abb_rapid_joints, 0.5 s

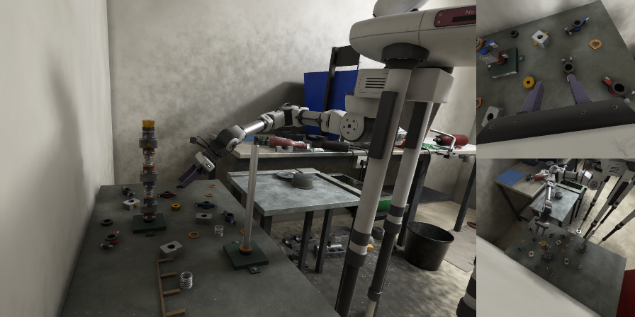R joints 17 91 -105 110 -124 37 43, 661 426 832, 25 66 -71, 93 -36 -1, 49. Torso joints 605. Base. Camera -127 906 1167, 70 -67 -25, -67 -74 8
MoveAbsJ [16.8,90.6,-104.8,110.3,-123.9,37.2,42.6], vmax, fine, tool0;
g_MoveTo 48.7;
Set_torso [605.3];
Set_base [0.0,0.0,0.0];

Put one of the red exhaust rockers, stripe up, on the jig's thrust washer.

MoveAbsJ [14.1,88.2,-106.2,103.2,-125.2,35.9,43.1], vmax, fine, tool0;
Set_torso [609.6];
Set_base [-0.1,-0.2,0.0];
